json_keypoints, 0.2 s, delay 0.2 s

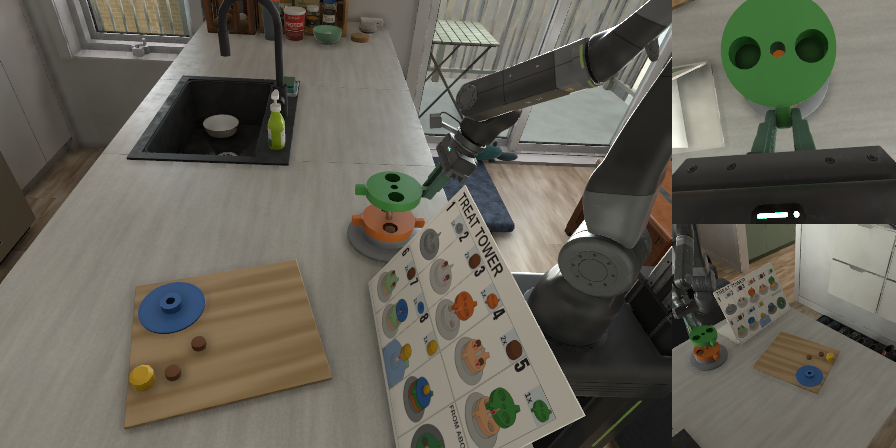R 322 -241 146, 42 0 -91, 0 -100 0, 17. Base. Camera 559 536 697, -3 -76 -65, -100 0 5
{"arm": {"points": [272.0, -240.9, 255.1, 322.4, -222.2, 146.1, 322.4, -259.6, 146.2]}, "base": [0.0, 0.0, 0.000]}

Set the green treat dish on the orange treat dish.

{"arm": {"points": [272.1, -241.6, 227.9, 322.8, -231.7, 119.2, 322.8, -251.7, 119.2]}}
